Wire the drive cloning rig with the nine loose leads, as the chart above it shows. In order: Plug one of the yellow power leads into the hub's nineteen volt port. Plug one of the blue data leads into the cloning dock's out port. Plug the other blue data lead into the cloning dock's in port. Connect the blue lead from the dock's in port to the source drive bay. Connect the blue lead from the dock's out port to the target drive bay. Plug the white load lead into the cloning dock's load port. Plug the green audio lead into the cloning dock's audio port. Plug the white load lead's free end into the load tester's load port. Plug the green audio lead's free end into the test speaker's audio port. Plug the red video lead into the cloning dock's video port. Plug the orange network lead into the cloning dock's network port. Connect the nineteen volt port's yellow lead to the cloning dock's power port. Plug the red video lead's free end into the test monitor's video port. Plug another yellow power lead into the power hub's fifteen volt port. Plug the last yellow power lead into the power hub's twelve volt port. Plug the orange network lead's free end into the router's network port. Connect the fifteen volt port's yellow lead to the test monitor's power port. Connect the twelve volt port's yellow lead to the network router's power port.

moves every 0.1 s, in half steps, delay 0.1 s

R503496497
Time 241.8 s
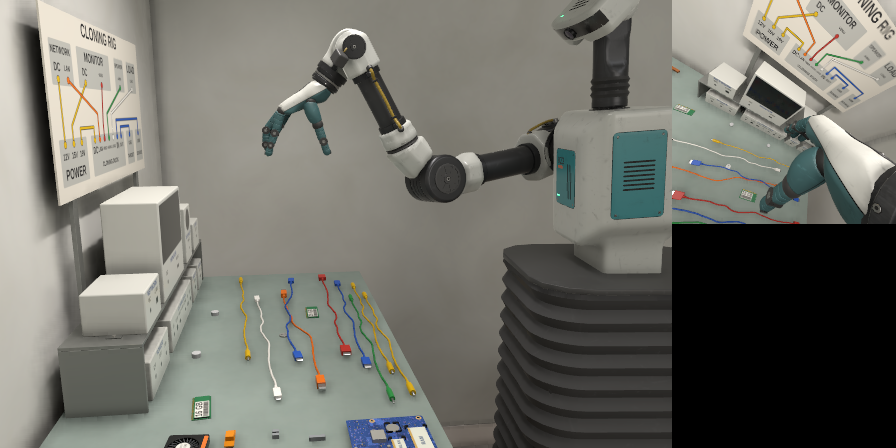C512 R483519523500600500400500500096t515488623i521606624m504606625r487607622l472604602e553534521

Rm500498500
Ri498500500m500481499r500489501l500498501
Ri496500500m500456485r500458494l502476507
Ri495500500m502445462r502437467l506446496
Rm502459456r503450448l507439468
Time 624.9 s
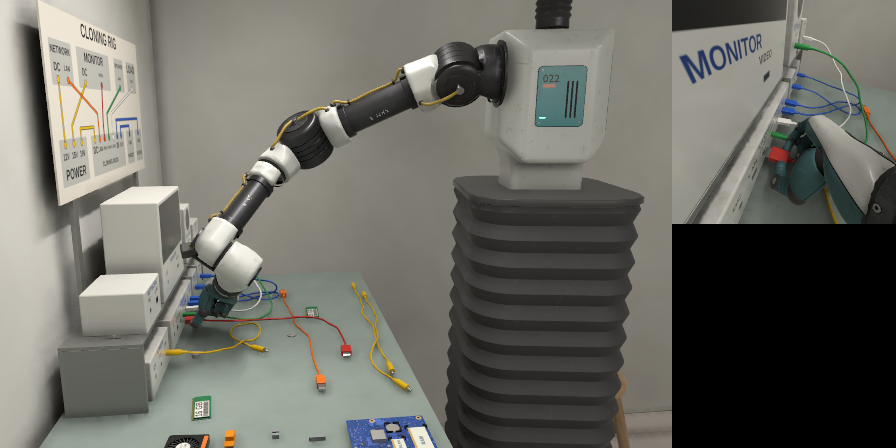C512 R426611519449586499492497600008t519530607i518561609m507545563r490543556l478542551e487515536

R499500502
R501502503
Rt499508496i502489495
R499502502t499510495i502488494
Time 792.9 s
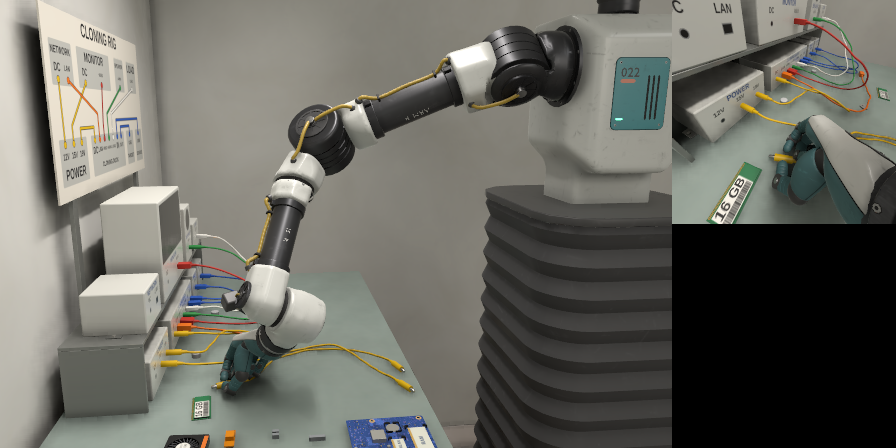C512 R453618462451586485471500596007t518531606i518562608m506543572r490540563l478540556e498512485

Ri500501500m500500502l500500502
Rr500500501
R504494500l500500502
R506496501
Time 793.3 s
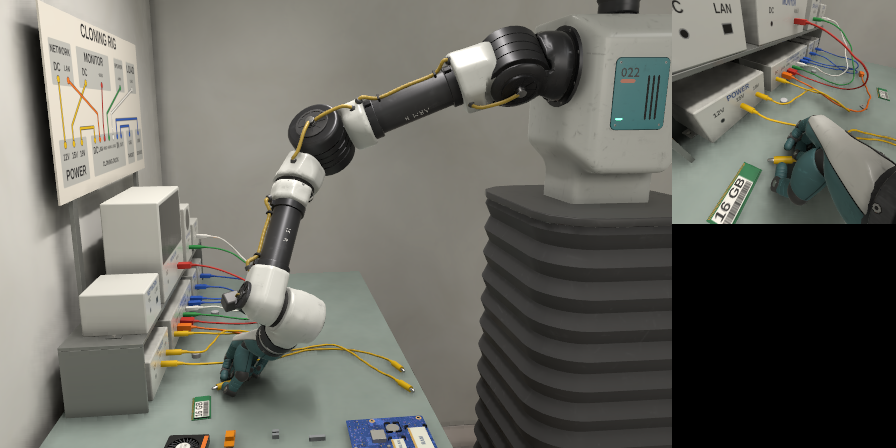C512 R453618462451586485471500596010t518529606i518565608m506543574r490540566l478540558e498512485

R509496499
R511496500l500499501
R511496500
R506496501
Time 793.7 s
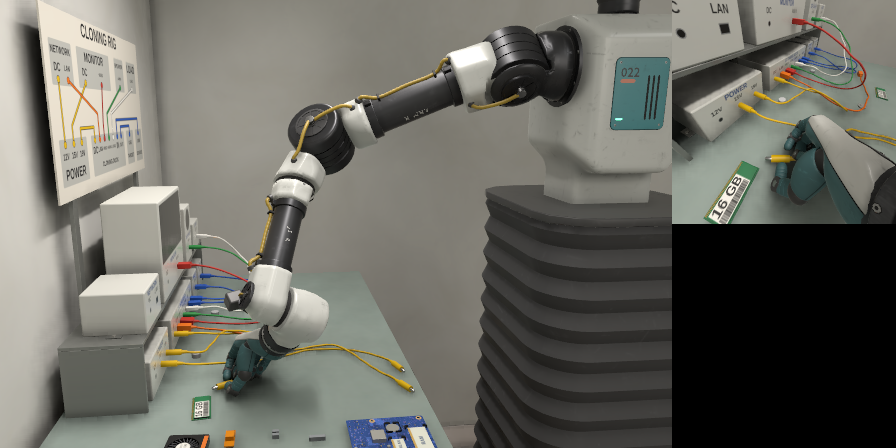C512 R455617462451586485471500596010t518529606i518565608m506543574r490540566l478539559e498512485

Rl501500500
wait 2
R503498497500490500500
R503498497500480500500
R503500497500474500500
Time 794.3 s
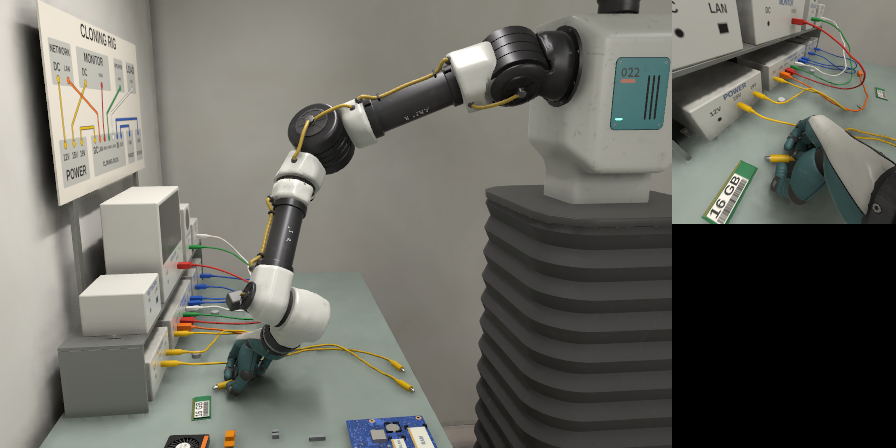C512 R455618462451586484469500595010t518529606i518565608m506543574r490540566l479539559e497511485

R501500498500476500500
R502498496500484500500
R502498496r500501500
Rt499500500
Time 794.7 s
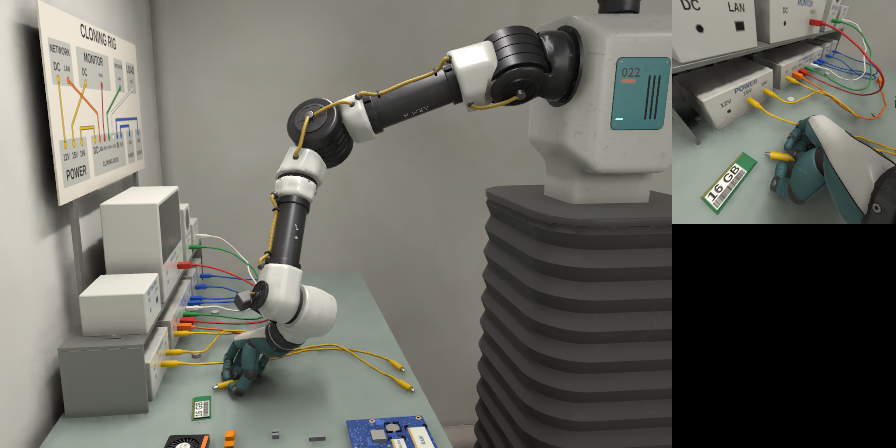C512 R455618462454586477455500589010t518529606i518565607m506543574r490540566l479539559e497509486

Rt499505500i500495500
hold
Rt500504500
Ri501495500
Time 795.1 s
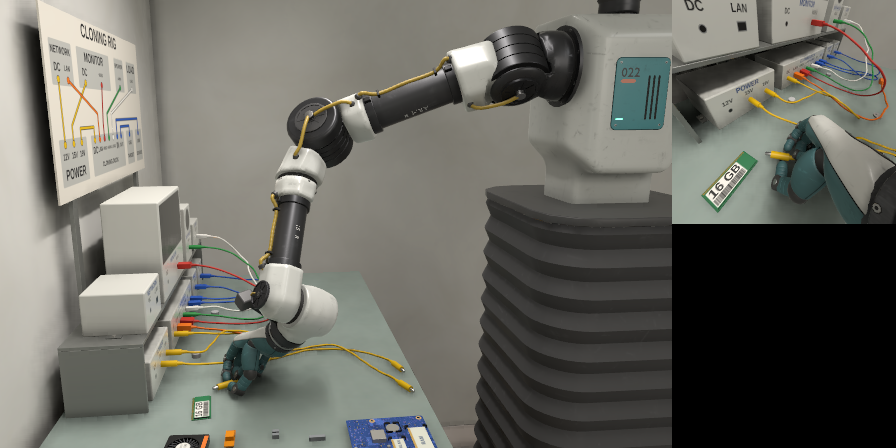C512 R455618461454586477455500589006t518532606i518562608m506543574r490541566l479539559e497509486

Rt500502500
Ri501495500
Rt499503500i500495500
Rt499504500i499500500
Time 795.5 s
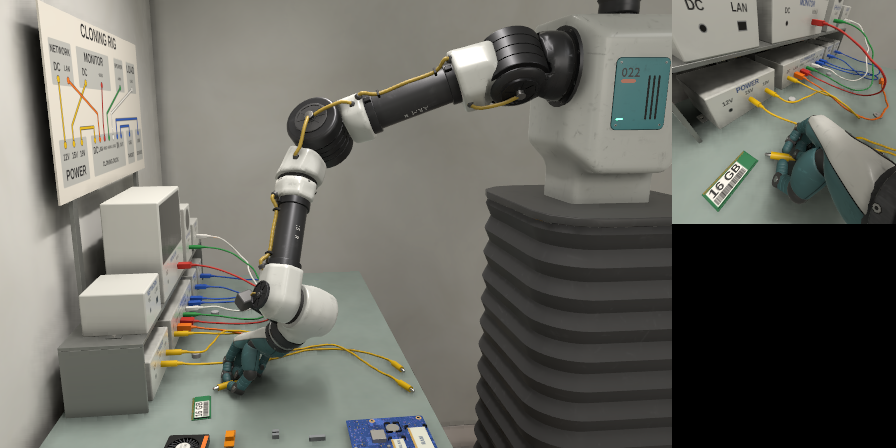C512 R455618461454586477455500589002t518534606i519558608m506543574r490541566l479539559e497509486

Rt500503499i500497499m500500499
Rt500506496i501493496m500500497r500500497l500500498
Rt501509495i502490495
Rm500500497r500500497l501500497
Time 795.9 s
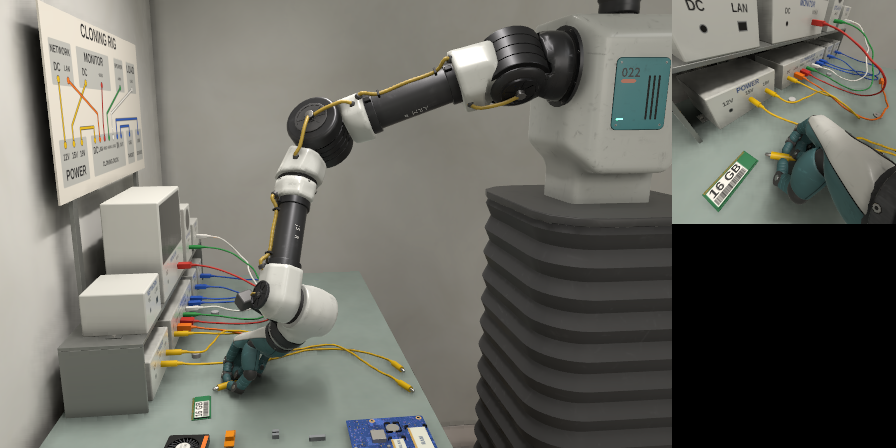C512 R455618461454586477455500589000t518535606i519556608m506543573r490541565l479539559e497509486

Rm500500497r500500497
Rm500500497l501500498
Rm500500497r500500497l500500498
hold
R501490498t501510495i502490495m500500497r499500497l500500498
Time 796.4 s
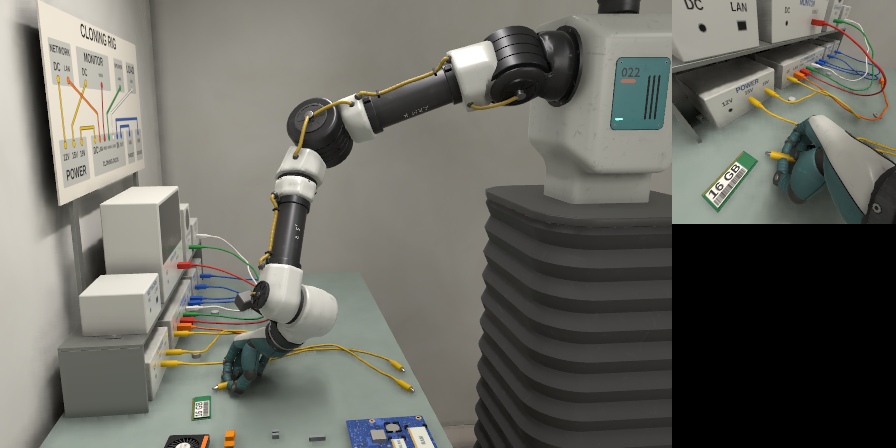C512 R455618461454586477455500589000t518535606i519555607m506543568r491540561l479539555e497509486

R501480498t501511495m500500497l500501498
R494472498502504501500t500509495i501491495m500500497r500501497l500501498
R489472495504514502500t500506497i499494497m500501498r500501498l500501498
R477476492504524500500t500505497i499495497m500501498
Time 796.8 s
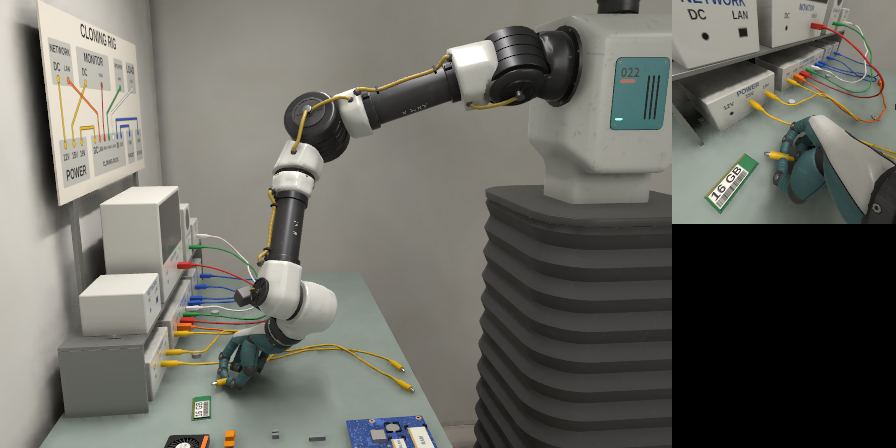C512 R455616461454586477455500589000t518535606i521555608m506543565r490540558l479540553e495506484

R467480490507530499500t500505498r500501499l500501499
R461482490508532497500m500501499
R458486491506532496500r500502499
R458490491503526497500
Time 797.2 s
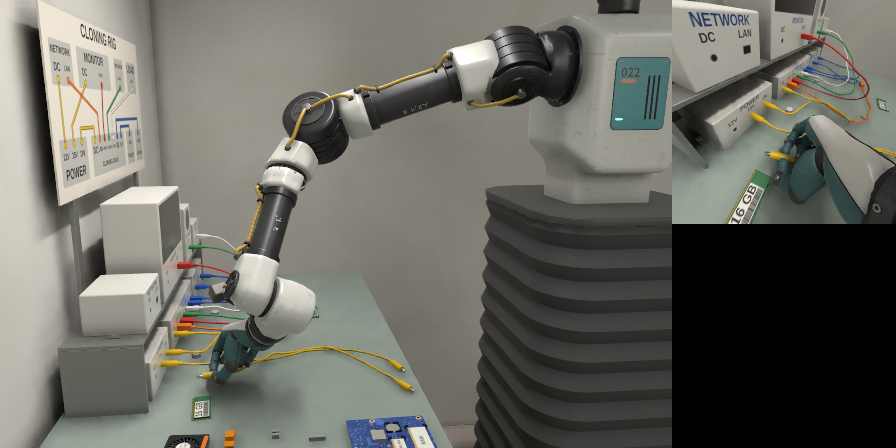C512 R449612460452587490472496596000t518535607i520555608m506545563r490542556l478541551e496507481

R457494493503518499500
R459496493503512499500t500505497
R465498496
R476498496500504500500
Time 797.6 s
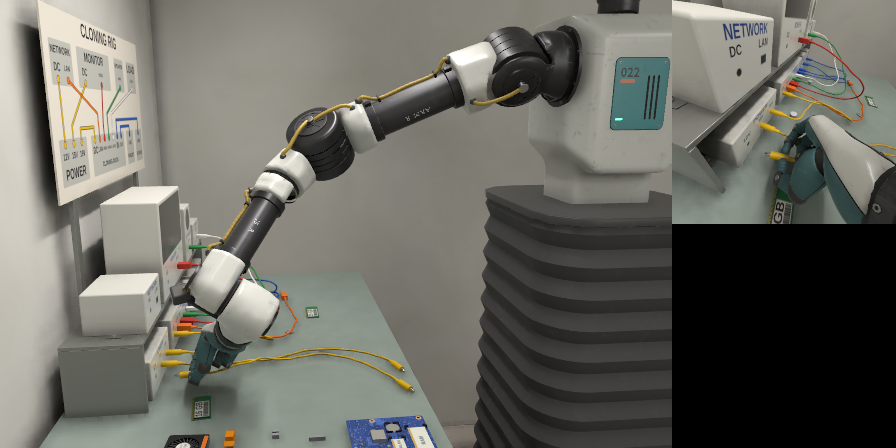C512 R440612459453588498486495599000t518535607i520555608m506545563r490543556l478541551e498514478

hold
hold
hold
hold
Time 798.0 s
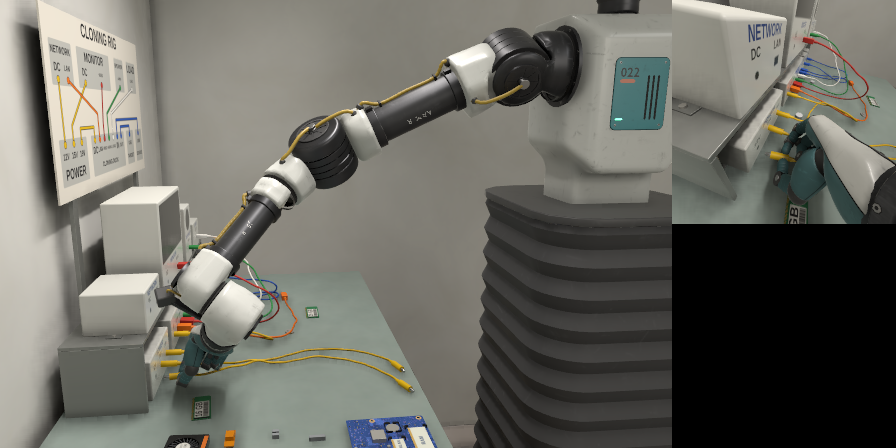C512 R436612459453588499488495599000t518535606i520555608m506545563r490543556l478541551e499516477

hold
R501494498
hold
R501494498
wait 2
R501494498499502502500
R496494498499506502500
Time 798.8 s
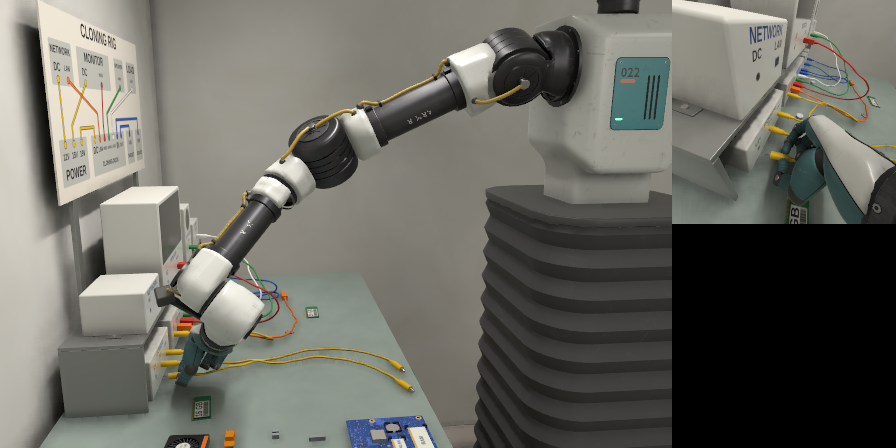C512 R436612459453588499488495599000t518535606i520555608m506545563r490543556l478541551e499516477

R494496499502508501500
R493496501502508501500
R495496502500508500500
R493496501
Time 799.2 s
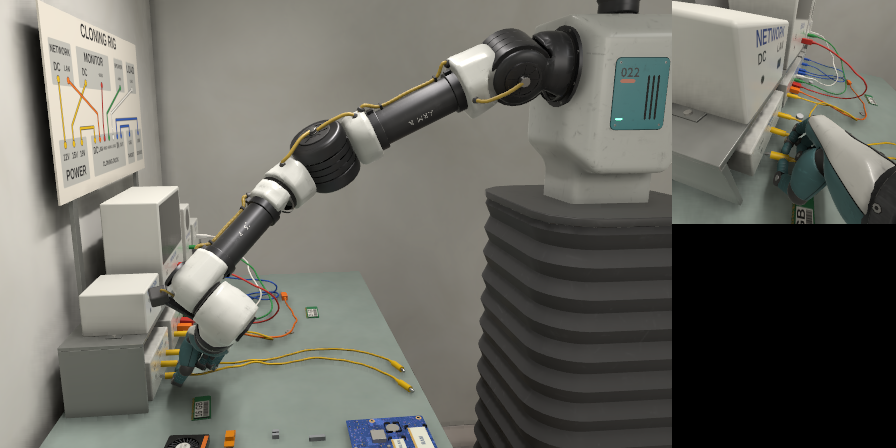C512 R434612459452588501492494600000t518535606i520555608m506545563r490543556l478541551e499518475

R493496497
R492496499
R494494498
Rt500506497
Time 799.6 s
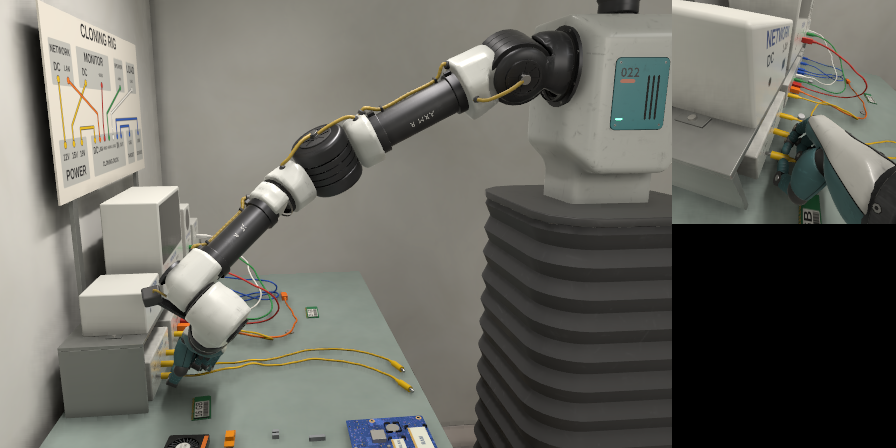C512 R433612459453588502495495600000t517535606i520555608m506545563r490543556l478541551e500520474

Rt501507497i500494497
Rt501508496i500493496
Rt502509496i501492496
Rt502511495i502490495
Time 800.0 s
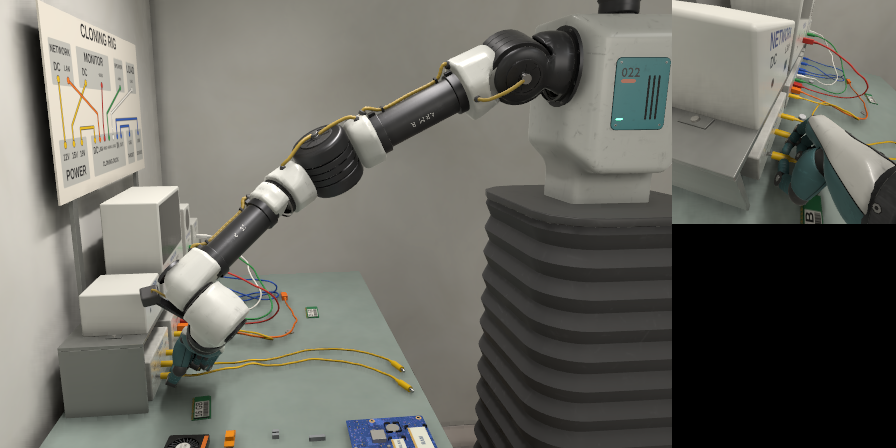C512 R432612459453588502494495600000t516535606i519555608m506545563r490543556l478541551e500520473

R501494498500500504500t502511494i502490494
R501494498500500511500
R499494497499500513500
R499494497499500513500
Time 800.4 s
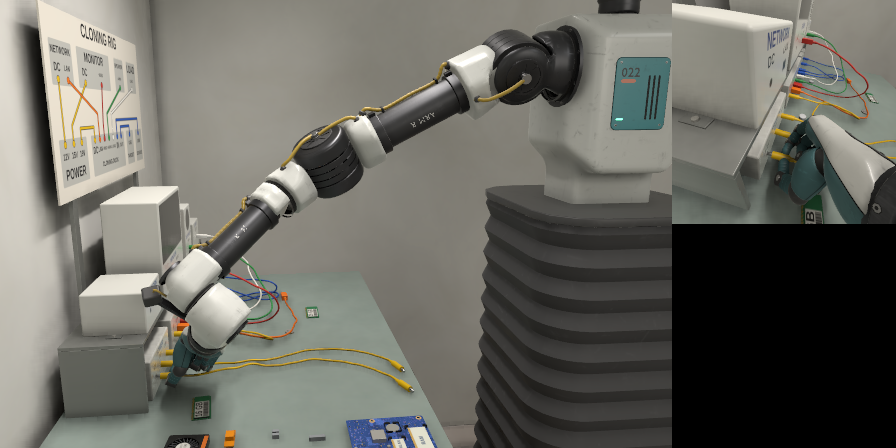C512 R432612459450587502495495600000t517535606i519555608m506545563r490543556l478541551e500520473

R499492497499500513500
R500492496500500515500
hold
hold
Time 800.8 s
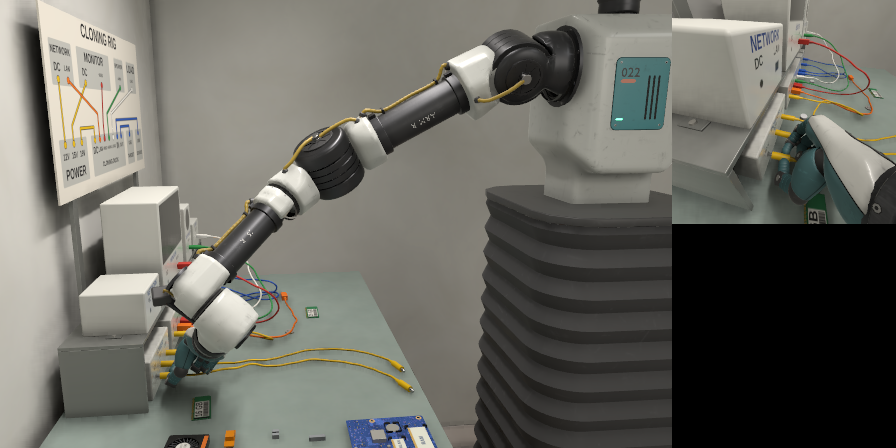C512 R432612458443582502495495600000t516536606i519555608m506545563r490543556l478541551e501521474

hold
R497492497499500502500t503515492i503485491m500500501
R495492496499504502500t504523485i505479484r499500501
R493492495499508502500t505525483i506477482r499500500
R492492494501510503500
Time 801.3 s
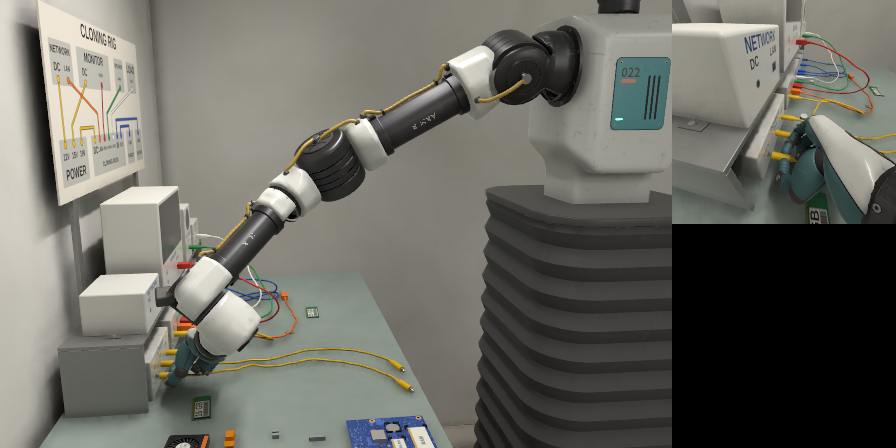C512 R432611458441581502497495600000t516536606i519556608m506545563r490543556l478541551e501522474

R490490493501508503500i506476481m500500499
R489492495499506502500
R488492497500504500500t505525482
R486492496
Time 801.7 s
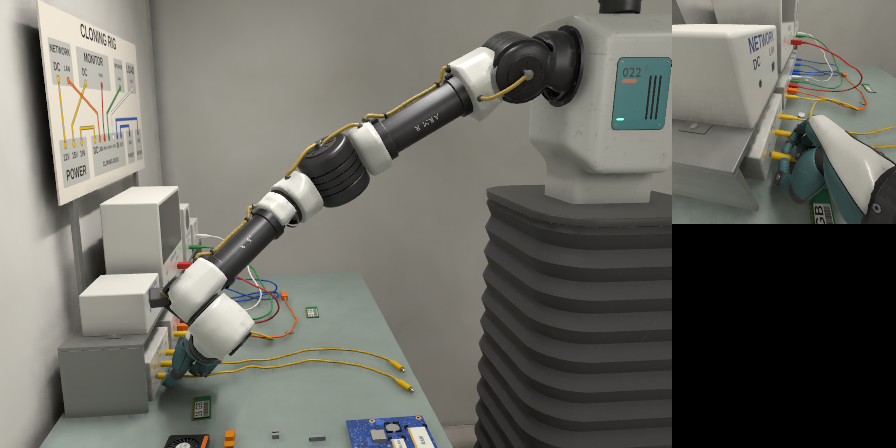C512 R431611458441581506503495600000t516536606i518556609m506545563r490543556l478541551e502524471

R486490498
R484490497
R482490497
R480490496
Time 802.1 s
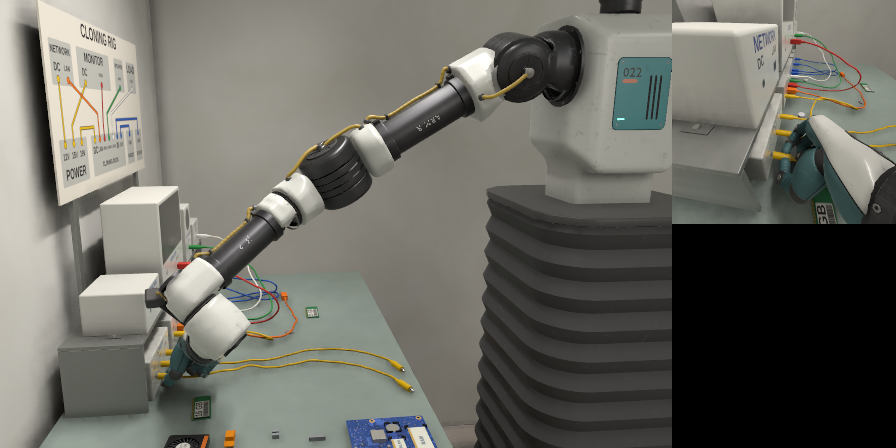C512 R431612458442581507504495600000t515537605i518556609m506545562r490543556l478541551e503525469

hold
R486490496
hold
hold
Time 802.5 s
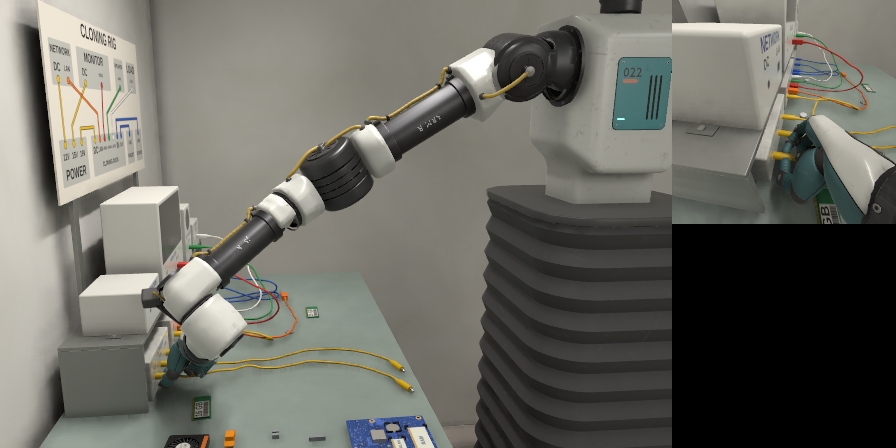C512 R429612458442581507504495600000t515537605i518557609m506545562r490543556l478541551e503525468

R494490498
R501488498t505519489i505479486
Rt502507497i502492496
R501490498t500499500i500501500
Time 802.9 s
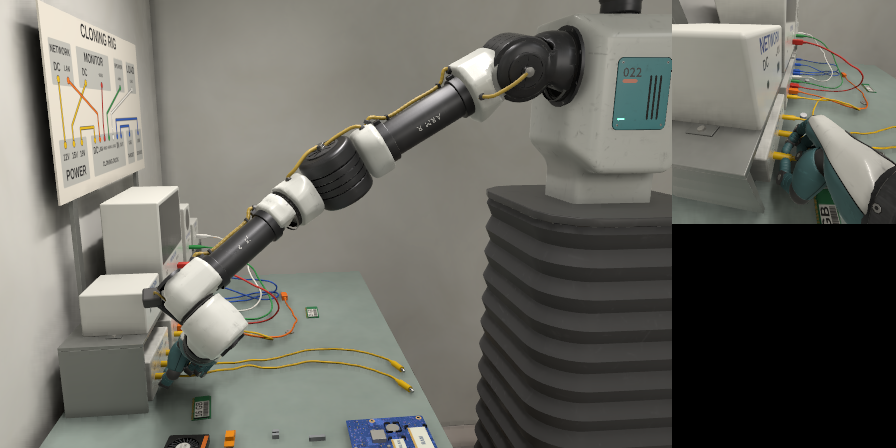C512 R430611458442581506503495600000t515537606i518556609m506545562r490543556l478541551e503524469

Rt500497500i500503500
Rt500495501i499505500
Rt502492501i499508498m500499505r500499502l500500503
Rt502496500i499505498m500499506r500498506l500499503
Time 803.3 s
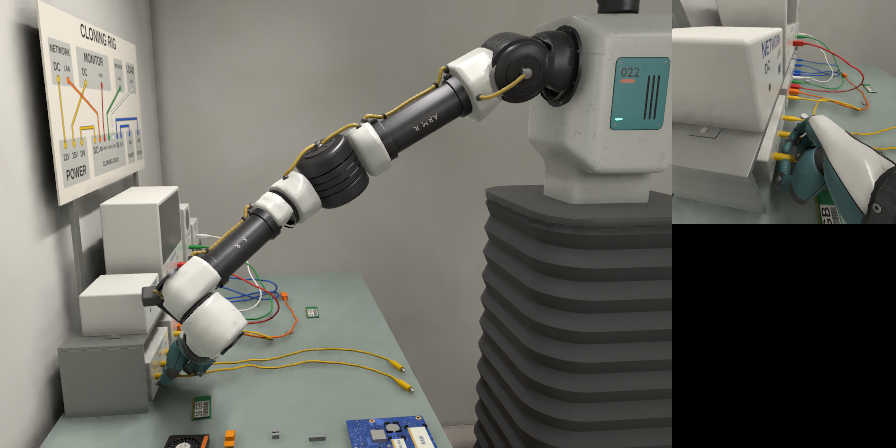C512 R429611457441581506503495600003t515534606i518559609m506545562r490543556l478541551e502524469

Ri500502499m500500506r500499504l501498506
Rt501501500m500500506
R504494500m500500505r501498503l500500503
Rt501500500m500499504r501498504l500500502
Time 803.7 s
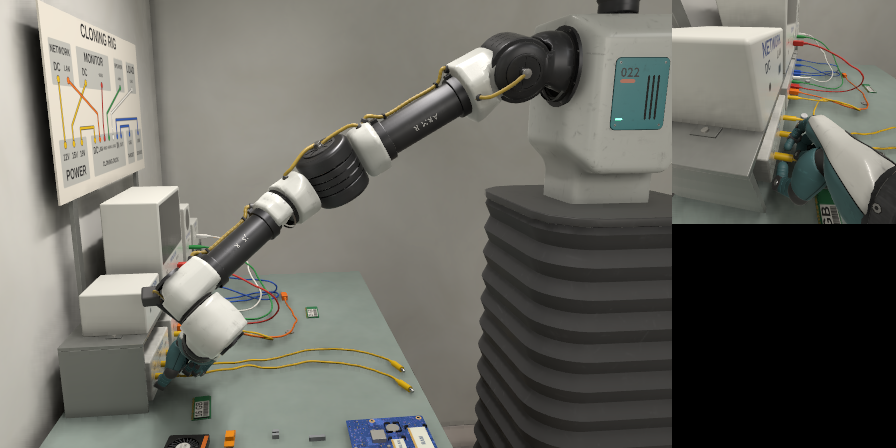C512 R429611457442581506503495600009t517530606i518564608m506544570r490541561l479539557e502524469

hold
Rr500500502
Rm500500501r499501502l501500501
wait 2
R506494501
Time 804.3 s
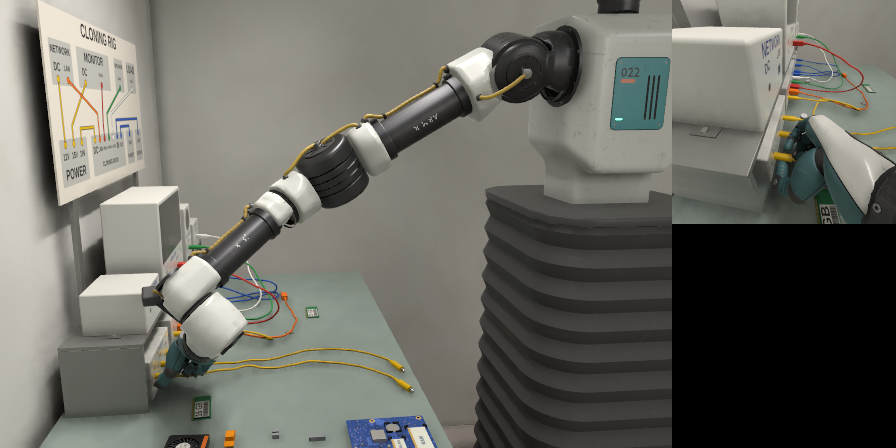C512 R429611457442581506503495600008t517531606i518564608m506543574r490540566l479539559e502524469

hold
hold
hold
R513486501
R523474501
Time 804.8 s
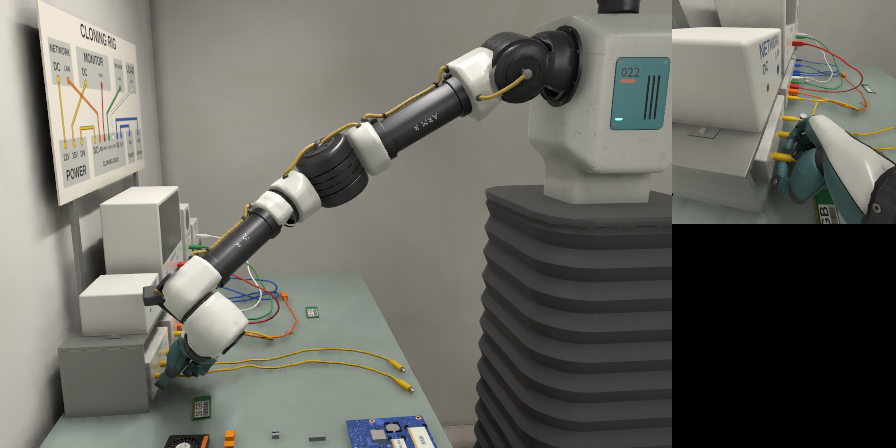C512 R430611457442581506503495600008t518531606i518564608m506543574r490540566l479539559e502523470

R539466506499500497500
R552468505498502495500
R576468500498500490500
R597468492497498488500
